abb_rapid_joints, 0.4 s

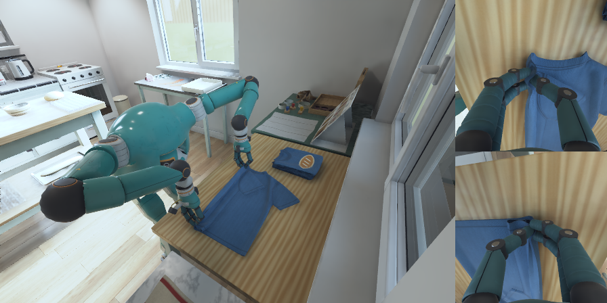R joints 127 75 -98 137 -95 72 90, 405 -169 28, 14 -1 -99, -99 2 -14, 0, tips 0 -5 145, 12 6 145, -12 9 147. L joints 124 86 -95 139 -93 72 78, 398 216 34, 12 0 -99, 99 -1 12, 0, tips 0 5 145, 12 -8 146, -12 -8 146. Torso joints 346. Base. Camera 815 -514 687, -48 68 -56, 83 55 -5
T_ROB_R: MoveAbsJ [127.1,75.3,-97.7,136.5,-94.7,71.7,90.2], vmax, fine, tool0;
T_ROB_R: g_MoveTo 0.0;
T_ROB_R: Set_thumb [0.0,-4.5,144.8];
T_ROB_R: Set_index [11.5,5.9,145.2];
T_ROB_R: Set_middle [-11.5,9.2,146.5];
T_ROB_L: MoveAbsJ [123.9,86.4,-95.3,138.6,-92.7,72.3,78.4], vmax, fine, tool0;
T_ROB_L: g_MoveTo 0.0;
T_ROB_L: Set_thumb [0.0,5.4,144.8];
T_ROB_L: Set_index [11.5,-7.5,146.2];
T_ROB_L: Set_middle [-11.5,-7.8,146.0];
Set_torso [346.3];
Set_base [0.0,0.0,0.0];

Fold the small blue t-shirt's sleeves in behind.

T_ROB_R: MoveAbsJ [126.4,74.8,-99.1,138.3,-94.8,71.0,91.9], vmax, fine, tool0;
T_ROB_R: Set_thumb [0.0,25.2,124.0];
T_ROB_R: Set_index [11.5,-15.4,133.4];
T_ROB_R: Set_middle [-11.5,-17.4,132.1];
T_ROB_L: MoveAbsJ [122.3,86.6,-95.9,140.6,-92.9,71.9,79.7], vmax, fine, tool0;
T_ROB_L: Set_thumb [0.0,-24.9,124.2];
T_ROB_L: Set_index [11.5,17.8,132.1];
T_ROB_L: Set_middle [-11.5,17.1,131.8];
Set_base [0.0,0.1,0.0];
